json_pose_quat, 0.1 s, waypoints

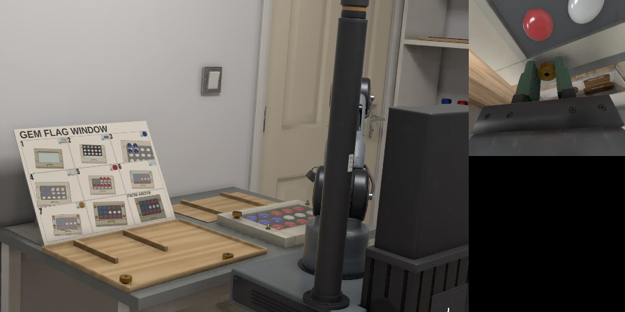R 398 -431 51, 0 1 -100, 98 -20 0, 25. Base. Camera -876 1196 561, 72 -67 -18, -67 -74 7
{"arm": {"position": [0.398, -0.431, 0.051], "rotation": [0.004, -0.776, -0.631, -0.001], "gripper": 0.025}, "base": [0.000, 0.000, 0.000]}

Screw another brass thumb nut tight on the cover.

{"arm": {"position": [0.398, -0.431, 0.052], "rotation": [0.003, -0.890, -0.456, -0.002], "gripper": 0.021}, "base": [0.000, 0.000, 0.001]}
